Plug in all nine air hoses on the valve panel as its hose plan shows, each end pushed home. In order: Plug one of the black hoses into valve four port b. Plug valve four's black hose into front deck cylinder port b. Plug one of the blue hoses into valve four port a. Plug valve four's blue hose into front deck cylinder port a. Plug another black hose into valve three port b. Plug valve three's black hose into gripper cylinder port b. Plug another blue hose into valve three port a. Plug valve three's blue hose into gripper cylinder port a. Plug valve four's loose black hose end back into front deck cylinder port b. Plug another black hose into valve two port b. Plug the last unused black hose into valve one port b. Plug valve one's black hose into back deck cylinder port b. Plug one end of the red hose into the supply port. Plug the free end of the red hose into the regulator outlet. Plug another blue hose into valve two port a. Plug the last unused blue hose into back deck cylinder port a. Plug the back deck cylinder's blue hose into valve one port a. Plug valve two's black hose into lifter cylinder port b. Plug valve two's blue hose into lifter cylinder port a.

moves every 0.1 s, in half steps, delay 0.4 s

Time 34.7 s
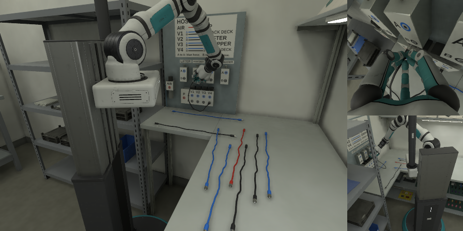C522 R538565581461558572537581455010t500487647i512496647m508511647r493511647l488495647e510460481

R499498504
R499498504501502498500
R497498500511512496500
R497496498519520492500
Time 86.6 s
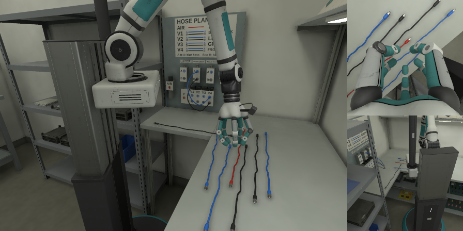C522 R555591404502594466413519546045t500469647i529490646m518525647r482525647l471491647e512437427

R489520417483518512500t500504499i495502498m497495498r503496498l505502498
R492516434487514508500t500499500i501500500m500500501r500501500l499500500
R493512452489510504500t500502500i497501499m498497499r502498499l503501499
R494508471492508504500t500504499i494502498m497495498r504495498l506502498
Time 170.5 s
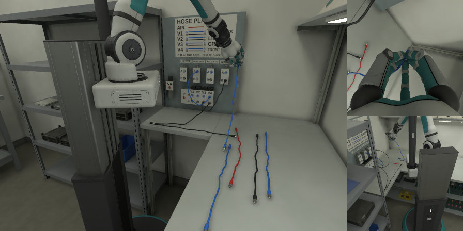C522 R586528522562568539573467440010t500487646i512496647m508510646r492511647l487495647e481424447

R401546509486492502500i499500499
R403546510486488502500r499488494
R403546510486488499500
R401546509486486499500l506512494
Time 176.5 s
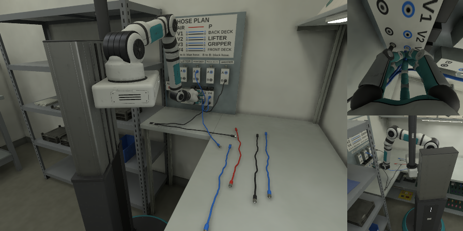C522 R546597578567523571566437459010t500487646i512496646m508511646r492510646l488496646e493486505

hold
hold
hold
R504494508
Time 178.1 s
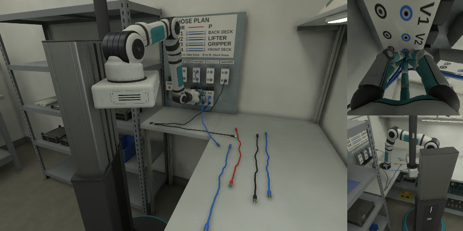C522 R547597580564521574567437460010t500487646i512496646m508511646r492510646l488496647e493487505

R502494507
R502496501
R498498496
R498498493r505485492
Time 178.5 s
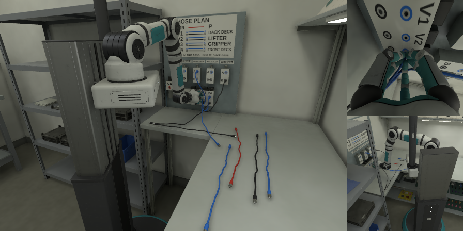C522 R547597580564521574567437460010t500487646i512496646m508511646r492510646l488496647e494487505

R498496493
Rr505485492
hold
Rl504513495
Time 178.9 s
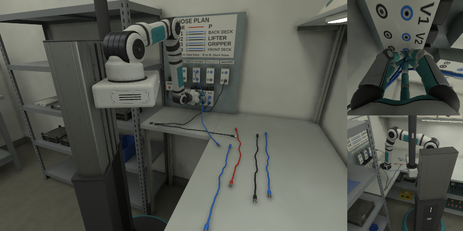C522 R547597579563520575567437460010t500487646i512496646m508510646r492510647l488496647e494487505

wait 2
Rl503513494
R497498498t500497500i503499500m502503500r503488492l499511494
R497496500t500493500i507498500m504506500r500492493l495510494
R495496504t500490500i510497500m506508500r497497493l490509495
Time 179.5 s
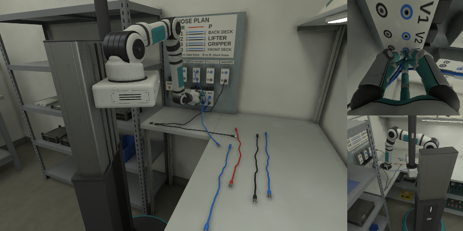C522 R547597579563519575567437460010t500487647i512496646m508510646r492510647l488496647e494487505

R493494502t500489500i511496501m507510501r495502495l486508496
R493494500t500489500i512496501m507510501r493506496l483506497
R494494498r494506497l484503498
R494494498m503504500r494506499l489499500
R494494501r495507501l497494504
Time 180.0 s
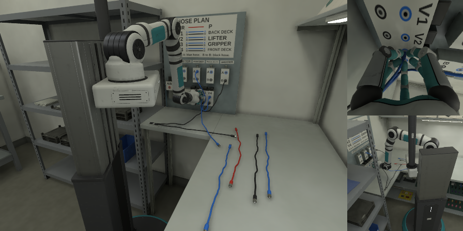C522 R546596580563519575567437460026t500477647i521493646m513517646r487513644l480497643e494487505

R494494501r496507503l503493505
R494494501r498506503l505493504
R496494502r499505504l505495502
Rr500503503
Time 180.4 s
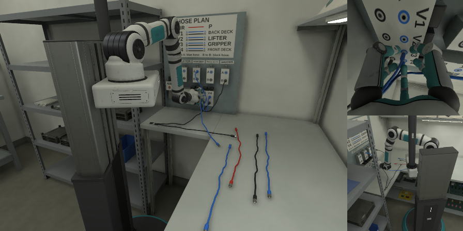C522 R545596580563519575567437460042t500470646i529491647m517524647r482520642l465498643e493486505

R498496499r501502502
hold
Rr502499501
hold
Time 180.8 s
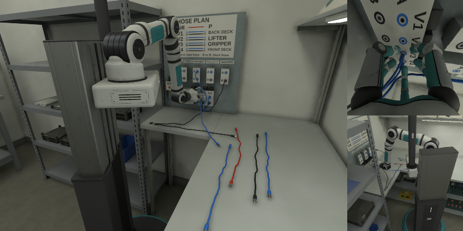C522 R544595581563519575567437460046t500470646i529491647m518524647r480526645l470491647e492486505

R488498496499498502500r502498501
R468496493496496502500
R447490491492492501500
R431484486485486504500
R426476482478482503500r501499499
R427470481473480503500
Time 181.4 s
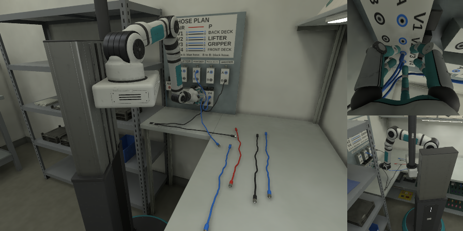C522 R543595581562520576568438461045t500470646i529491647m518524647r482526647l471491647e491484506

R430466480472476501500
R436464479471474499500
R440462480472476497500
R443462480474474495500
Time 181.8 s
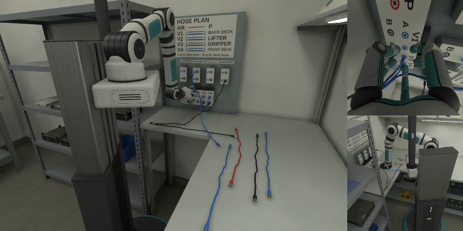C522 R527592577553532579572435478044t500470646i529491647m518524647r482524647l471491647e484470503

R448464476474474495500r500501500
R457464471472474494500
R468464466473474493500r500502500
R480466460472476491500
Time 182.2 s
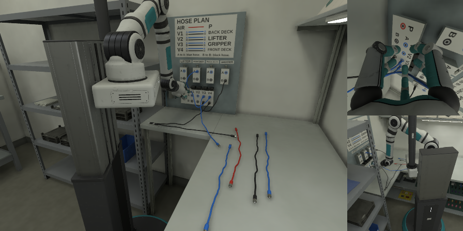C522 R513584573539548579573432505044t500470646i529491647m518524647r482524647l471491647e479454495

R492468454472478491500
R505468449473478490500
R517468443471480489500
R529470437470482487500
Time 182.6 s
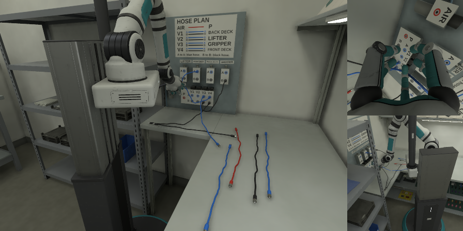C522 R504577566527562574565432533044t500470647i529491647m518524647r482524647l471491647e476441484

R540474433468482486500
R550478430467484488500
R554482431467486491500
R553490432467486491500r500499500
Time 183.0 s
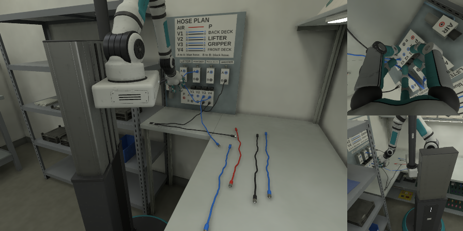C522 R505572556523573565554435554044t500470647i529491647m518524647r482525647l471491647e475434474

R551498435466486492500
R548504439465486494500
R546508442465486497500
R542514444465486497500
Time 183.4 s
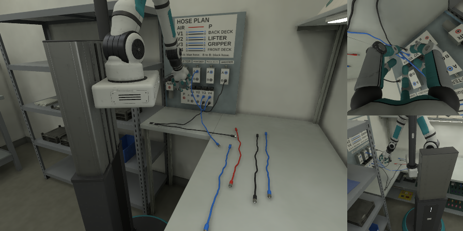C522 R515568541523584549540446574045t500470647i529491647m518524647r482525647l471491647e476428463

R539520447467486498500
R537524450466486499500
R533528452464484501500
R531530455466484502500
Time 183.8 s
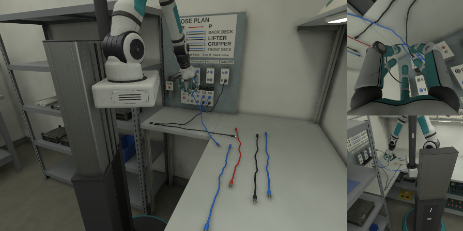C522 R526570526523594526527469591044t500470647i529491647m518524647r482524647l471491647e480428461

R527534457466486505500
R527536457466486505500
R525538459466486505500
R524538461468486506500
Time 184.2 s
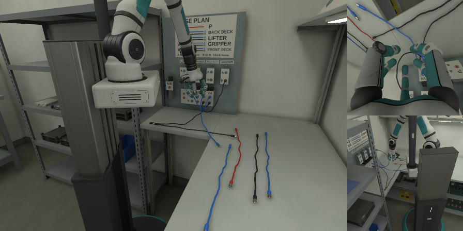C522 R534576514521598503515494599044t500470647i529491647m518524647r482524646l471491647e486432466

R524540461467484508500t500503500i497501500m498498500r502498500l503501500
R523540460467484508500t500503499i494502498m497496498r503496498l506502498
R523540460468486509500t500501500i498501500m499499500r500499500l502501500
R523540460468486509500t500501500i498501499m499498499r501499500l502501499
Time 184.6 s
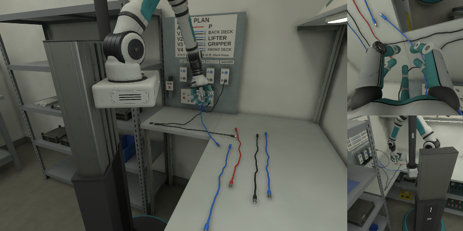C522 R541584505518596480503519598044t500470647i529491647m518524647r482524646l471491647e494441473

R520536463470488507500t500504499i495502498m497496498r503496499l505502498
R517528470475490507500t500499500i499500500m501500500r500501500l501500500
R511520478484492505500t500503499i495501499m498497499r502497499l504501499
R506514485489494502500t500499501i503499501m502502501r499502501l497499501
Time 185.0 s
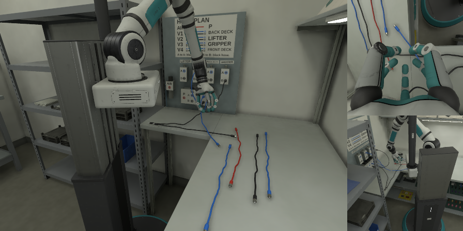C522 R547594496515590459490543590039t500472646i526492646m516522646r484522646l474492646e502453481

R503508490492498501500m501502501r499501501
R501502496l497499501
R499500494
hold
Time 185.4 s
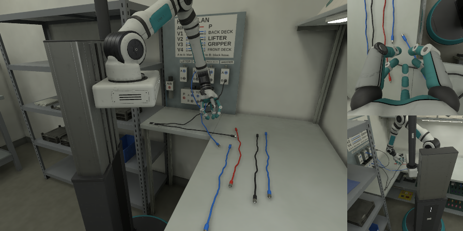C522 R550600490514582445481557580035t500474646i523493646m515520645r485521646l477493645e507461484

hold
hold
R500510487500498500500t500502500i498501500m499498500r501498500l502501500
R503526475502498501500t500503499i496501499m498497499r502497499l504501499
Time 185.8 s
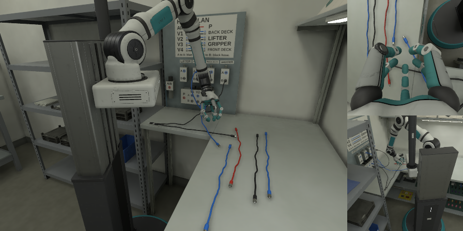C522 R551601489514581443481559578038t500473647i526492646m516522646r484522646l475492646e507462485

R506542462504500501500t500501500i499500500m500500501r501499500l501500500
R507552453504500501500t500501500m500499500r501499500l501500500
R509558447507500500500t500504499i496501498m497496498r503496498l504501498
R511560446507500500500t500501500i500500501m499499500r500500501l500500501
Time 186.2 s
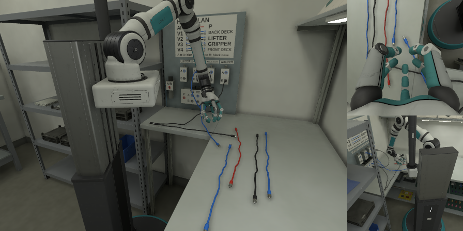C522 R552603486514581443480558579035t500475646i525492646m515521646r485521646l476492646e509464484

R508554456504500501500i500500501r499501501l499500501
R504544471504502501500t500498501
R500530483
R500522490
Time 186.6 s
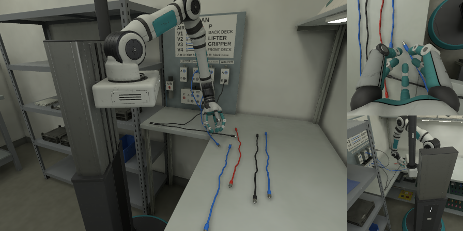C522 R554615477513583446480555581030t500477646i523493645m514519645r487519646l478493645e514468482

R499514494
R500510497t500502500i498501500m499499500r501498500l502501500
R498506499t500503499i496501499m498498499r502497499l504501499
R497504500t500506498i492503497m496494497r505493497l508502497
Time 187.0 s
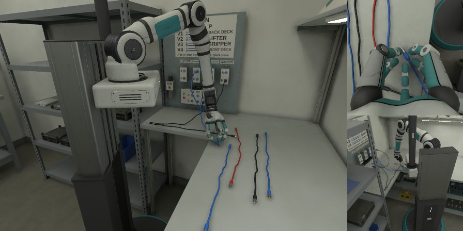C522 R555625471512585448480553582033t500476647i524492647m514520646r485520647l477492647e520476481

R496504502t500506497i491503496m495493496r506493496l509503496
R498504503t500504498i495502497m497496498r504496497l505502497
R498502503t500503499i496501498m497496499r503497498l504502498
R498500503t500496502i504498503m503504503r498504503l495499503
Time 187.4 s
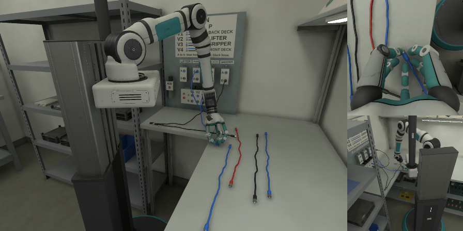C522 R555627471512585448480553582026t500479646i520493646m513517645r487517646l480493646e521478481

Rt500499502i502499503m501502503r500501503l498499503
Rt500501502i501500503m500501503l499499503
Ri498501501m499500502r501500502l502500501
Rt500504500i496501500m498499501r502498501l504501500
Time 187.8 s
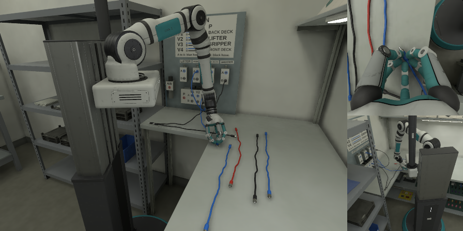C522 R555628472512585448480553582017t500482644i515495643m510513644r490513644l485496643e521479482

Rt500505500i496501500m497498501l504502500
Rt500502499i497501498m498499499r502499499l503501498
Rt500505497i492503496m494495496r505495496l508503496
Rt500506497i491503495m494494495r507493495l509503495
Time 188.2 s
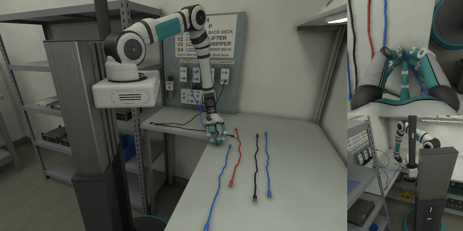C522 R555627473512585448480553582015t500483646i516495646m510512646r490512646l484495646e520479482

Rm494494496
hold
Rt500498502i502499503m499501502r499503502l498500503
Rt500499500i500500501m498500499r502499499l500500501
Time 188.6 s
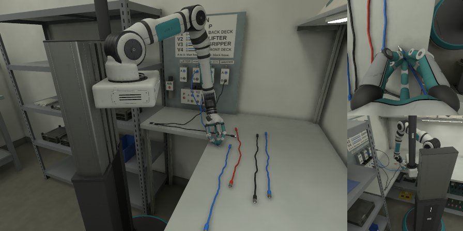C522 R555628473512585448480553582010t500487645i511496645m509510645r491509645l489496645e521479482

Rt500498501i502500502m499502501r501501501l498500502
Rt500500501m498500500
hold
R497498498t500501500m497500500r502501500
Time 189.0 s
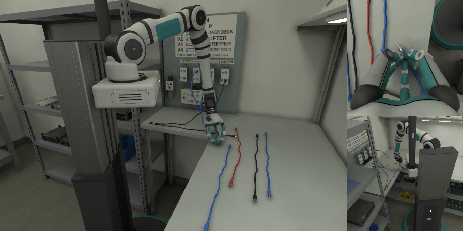C522 R555628473512585448480553582011t500487646i511496646m509510646r491510646l488496646e521479482

R498496499r503501500
R498492499m496500500
R497484500m496500500
R496474505r504500499
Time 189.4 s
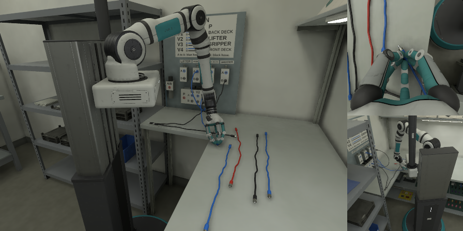C522 R555627473512585448480553582011t500487647i512496647m509510647r491510647l488496647e520479482

R497462508m496499499
R496450509m496499498r505500498
R494442511
R496450509m496498498r506499498
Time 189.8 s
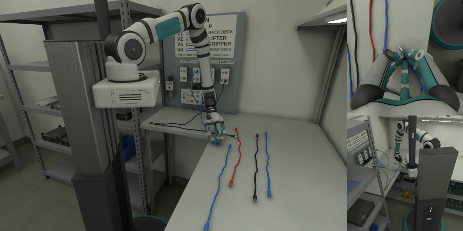C522 R555624473512585448480553582012t500487647i513496647m509512648r490511648l487496647e519476482

R497460508m496498498r506499498
R496476505
R497490500r507499498
R498496499m495498497r507499497
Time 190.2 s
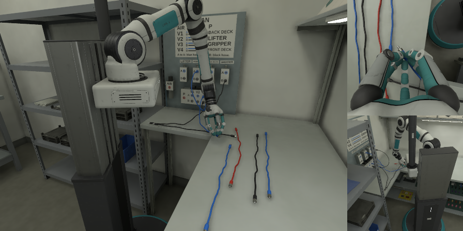C522 R554613476513585448480553582012t500487647i513496647m508511648r491511648l487496647e516467480

Rm495497497
Rr507498497
Rm494497497r507499497
hold
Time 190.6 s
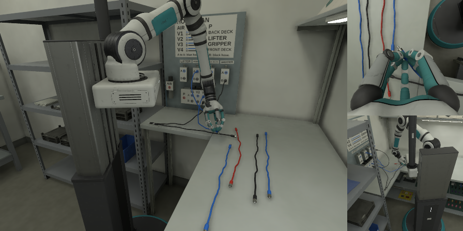C522 R554610477512585448480553582011t500487647i513496647m509511648r491511648l487496647e514465480

hold
Rr507499497
hold
Rm493497497r508499497
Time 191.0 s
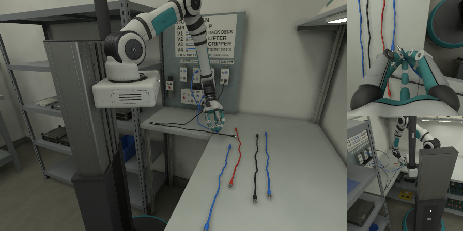C522 R554610477512585448480553582011t500487647i513496647m509511647r492511647l487496647e514465480

hold
Rt500501500
hold
R498496499501498498500
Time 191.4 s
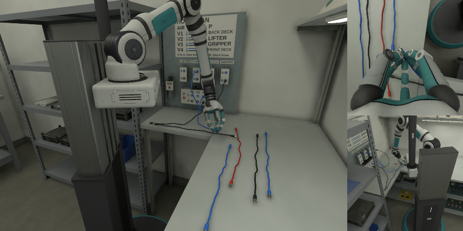C522 R554610477512585448480553582010t500487647i513496647m508511647r492510647l487496647e514465480

R500490503504494498500
R503484510508488499500
R505478516511480498500m493497497r509499497
R506472522514474495500
R510468527516472495500m492496496
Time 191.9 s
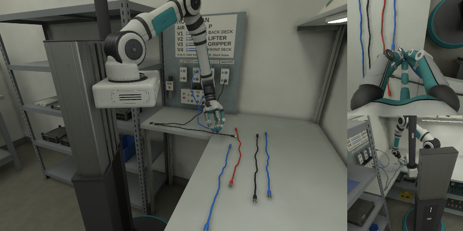C522 R554610477514585449479552582010t500487647i513496647m508511647r492510647l487496647e514464479

R511466528520470497500t500500499
R513464527520470497500
R513464527520470497500
R513462530520468497500
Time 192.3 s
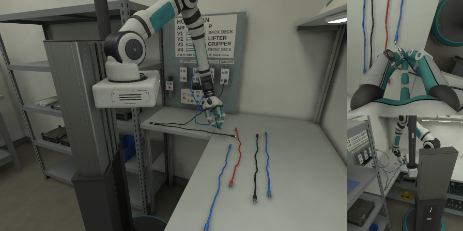C522 R556604483524589462464545582010t500487647i513496647m508511647r492510647l487496647e510456477

R512462531521468496500t500501500r509499496
R512462531521470496500m491496496
R515462531520470497500
R515462531520470497500
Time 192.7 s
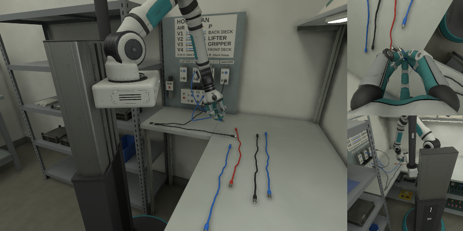C522 R560597490533593483446533577010t500487646i513496647m508511647r492510647l487496647e506447471

R515460531520470497500r510499496
R515460531520470497500
R515462531518470496500
R512470524515476496500
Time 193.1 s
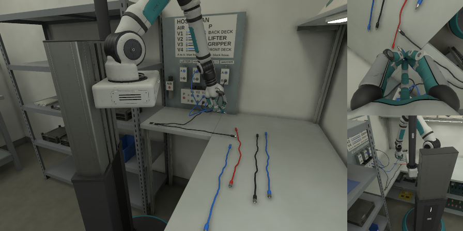C522 R563589499536593505429524566010t500487646i513496647m508511647r492510647l487496647e503441464

R507478518510484497500m491496495
R505482514508488499500
R504482511507488500500t500499500
R506480512506486499500t500499500
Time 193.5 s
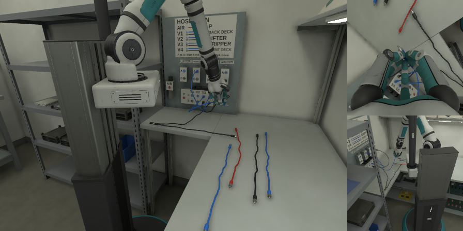C522 R566581506535590525417518552010t500487646i513496647m508511647r492510647l487496647e501437459

R509472522510478497500t500500501
R513466530514470498500t500500501r511499497
R516462532515466496500t500501500
R516460532514466495500
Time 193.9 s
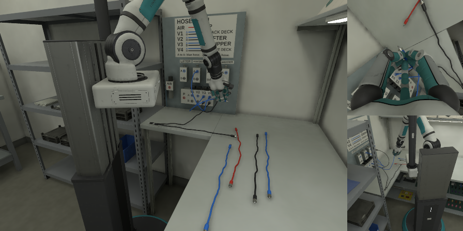C522 R568577510533588533412517545010t500487646i513496647m508511647r492510646l487496647e501436457

R516460532514466495500m490496495r510500496
R515462534512466494500m489496495
R516462532511466496500
R516462532509464494500
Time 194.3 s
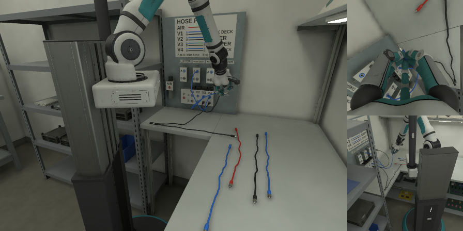C522 R571570517527584547405515526010t500487647i513496647m509510647r493510647l487496647e502436455

R515464531508464493500m489495495r510500497
R513464532508466493500
R513466532508466493500m488495495
R513468532505464494500
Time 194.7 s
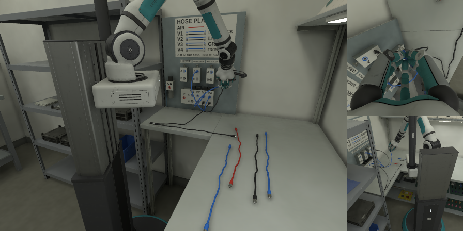C522 R574562525515579559402518501010t500487647i513496647m509511647r493510646l487496647e504437454

R515468534503464492500m488495494
R515468534504466491500
R512470534503466490500r510501496
R513472537501466488500m488494493
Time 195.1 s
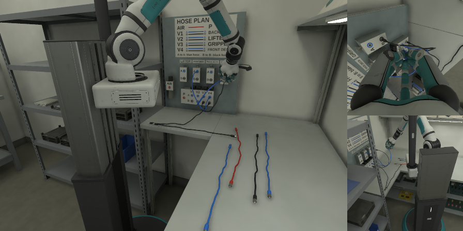C522 R578554534500575566407524472010t500487647i513496647m508511647r492510647l487496647e509441455

R512478541500466490500
R509484544500466490500r511501496
R505502554503472490500
R503518560504478491500
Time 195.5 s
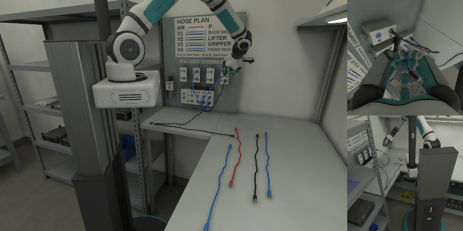C522 R580549541489575565418530452010t500487647i513496647m508511647r492510647l487496647e512444458

R500522550503486492500m489494493r512501497
R501516536504494495500
R502506521502498497500
R500502513r512502497
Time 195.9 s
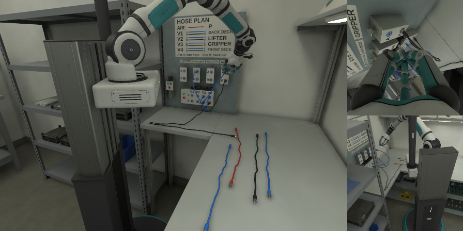C522 R582549555479576562436537433010t500487647i513496647m508511647r492510646l487496647e518456466

hold
R499498502t500500499
Rm488493492
hold
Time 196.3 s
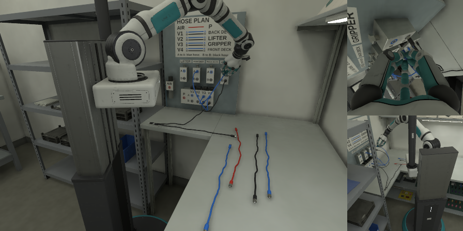C522 R583551561479575562439539431010t500487647i513496647m508511647r492510646l487496647e519460470

hold
Rm487493492
hold
hold
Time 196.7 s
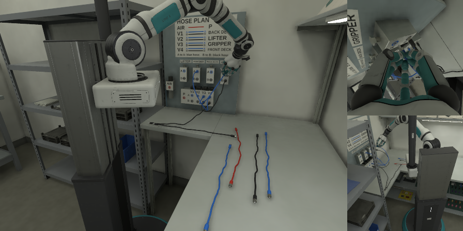C522 R583552561479575562439539432010t500487646i513496647m508511647r492510646l487496647e519461470

R496496495t500500501m487492492
Rm486492492
R497496498
hold
Rm486492491r512503497
hold
